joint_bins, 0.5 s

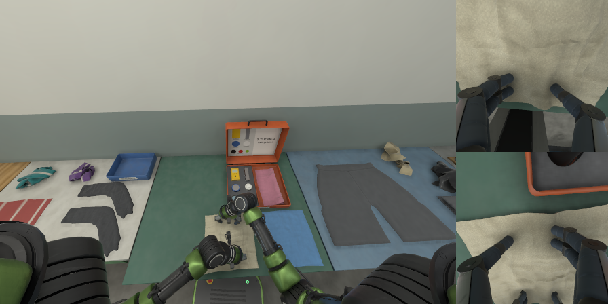R joints -28 -6 107 37 -84 114, 374 13 18, 0 1 -100, 10 -100 -1, 60, tips 0 -39 145, 12 38 147, -12 38 146. L joints -53 -28 125 22 -63 144, 209 -5 17, 0 1 -100, 10 -99 -1, 59, tips 0 39 145, 12 -38 147, -12 -38 147. Torso joints 668. Base. Camera 110 4 852, 67 3 -74, 4 -100 0

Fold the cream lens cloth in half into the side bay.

124 130 125 122 128 132 122 128 128 128 128 128 128 128 128 128 129 127 127 129 130 126 121 128 128 128 128 128 128 128 128 128 128 128 128 128
